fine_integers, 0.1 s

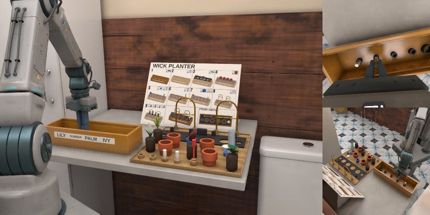R 429 316 67, 1 0 -100, 26 -96 1, 11. Camera -190 -641 427, 72 65 -25, 67 -75 -2
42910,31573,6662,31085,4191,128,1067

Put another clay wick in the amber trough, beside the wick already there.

42910,31531,6517,31098,4193,65,0
